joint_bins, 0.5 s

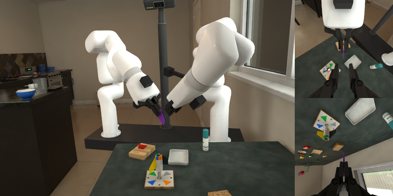R joints 67 0 -24 121 39 22 139, 487 89 240, 31 61 -73, -81 57 13, 3. L joints 24 33 -36 68 52 121 -123, 541 163 262, -50 -55 -67, -81 57 13, 24. Camera 1224 276 454, -94 -28 -22, -27 96 -6

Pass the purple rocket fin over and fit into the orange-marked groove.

128 128 128 128 128 128 128 0 153 107 126 172 118 97 124 68
